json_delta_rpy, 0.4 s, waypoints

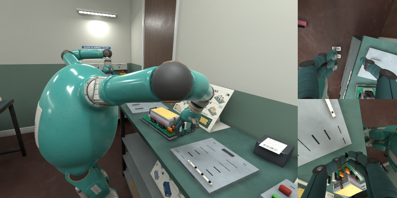R 335 -366 112, -8 35 -94, -87 43 23, 2, tips 0 -11 145, 12 9 147, -12 8 147. L 267 405 218, -1 0 -100, 100 0 -1, 62, tips 0 41 146, 12 -38 146, -12 -38 146. Base. Camera -145 -787 482, 54 78 -31, 83 -56 2

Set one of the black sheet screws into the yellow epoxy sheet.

{"right": {"position": {"x": 37.4, "y": 134.9, "z": 15.8}, "rotation": {"roll": 0.3, "pitch": -0.1, "yaw": 17.6}, "grip": 0.00, "thumb": {"thumb_x": 0.0, "thumb_y": 0.7, "thumb_z": -0.1}, "index": {"index_x": 0.0, "index_y": -1.2, "index_z": -0.2}, "middle": {"middle_x": 0.0, "middle_y": 0.1, "middle_z": 0.0}}, "left": {"position": {"x": 0.1, "y": 0.1, "z": 0.0}, "thumb": {"thumb_x": 0.0, "thumb_y": -0.6, "thumb_z": 0.0}, "index": {"index_x": 0.0, "index_y": -0.4, "index_z": 0.0}, "middle": {"middle_x": 0.0, "middle_y": -0.6, "middle_z": 0.0}}, "base": {"forward": 0.0, "left": 0.1, "turn_left": 0.0}}
